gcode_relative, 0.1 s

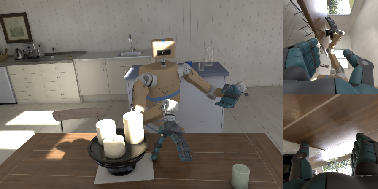R 693 -548 51, 42 -46 -78, 89 39 25, 156, tips 0 -93 182, 43 94 183, 14 94 183, -14 94 183, -43 94 183. L 563 121 140, 7 -100 -5, 2 -5 100, 84, tips 0 57 180, 43 -53 184, 14 -53 184, -14 -53 184, -43 -53 184. Camera 1375 -1186 736, -76 55 -34, 61 79 -7

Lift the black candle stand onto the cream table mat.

T1 G91 G1 X-1.6 Y-3.6 Z0.2
T2 G91 G1 X0.0 Y0.0 Z0.0 A0.0 B0.0 C0.0 S84.1
